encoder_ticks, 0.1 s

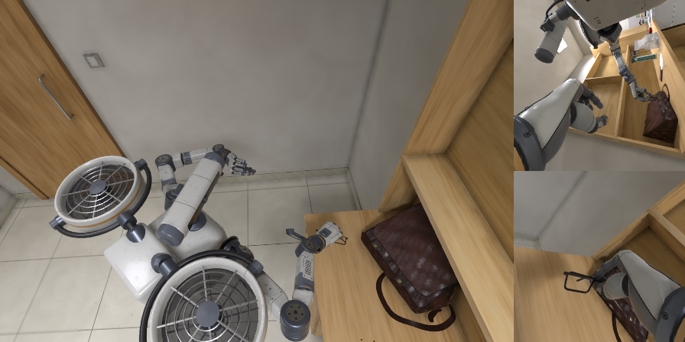R joints 37 106 -51 136 -156 39 -106, 420 -335 136, 39 -14 -91, 92 2 39, 0, tips 16 42 123, 24 49 125, 6 49 125, -10 43 56, -22 41 51. L joints 62 70 -67 107 3 61 23, 387 77 260, 44 -88 -15, 73 45 -51, 7, tips 15 -31 124, 15 -61 125, 6 -44 74, -10 -40 66, -22 -39 60. Torso joints 480. Camera -115 -557 1226, 41 49 -77, 69 -72 -9
2468,3260,1464,3598,269,2491,846,0,16,42,123,24,49,125,6,49,125,-10,43,56,-22,41,51,2752,2842,1287,3264,2079,2738,2312,7,15,-31,124,15,-61,125,6,-44,74,-10,-40,66,-22,-39,60,480

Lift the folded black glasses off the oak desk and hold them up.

2537,3293,1383,3613,243,2336,818,0,17,51,120,22,44,123,6,45,123,-10,43,56,-22,42,50,2730,2824,1269,3261,2115,2724,2359,7,15,-31,124,15,-62,125,6,-44,73,-10,-40,65,-21,-39,59,481
